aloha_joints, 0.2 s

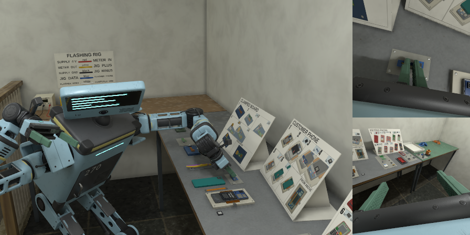R joints 57 86 49 138 -91 88 22, 376 -378 1171, 95 6 -30, 17 -92 35, 110. L joints 130 47 -97 102 -125 93 101, 625 334 828, 43 44 -79, 72 -70 0, 8. Torso joints 264. Base. Camera 1224 -974 1540, -55 79 -29, 83 56 -3
[2.273, 0.820, -1.699, 1.784, -2.184, 1.624, 1.767, 0.07, 0.994, 1.494, 0.857, 2.409, -1.588, 1.533, 0.380, 1.00, 0.264, 0.000, 0.000, 0.000]

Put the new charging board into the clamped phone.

[2.271, 0.820, -1.701, 1.782, -2.183, 1.622, 1.766, 0.00, 0.994, 1.496, 0.856, 2.408, -1.588, 1.531, 0.380, 1.00, 0.264, 0.000, 0.000, 0.000]
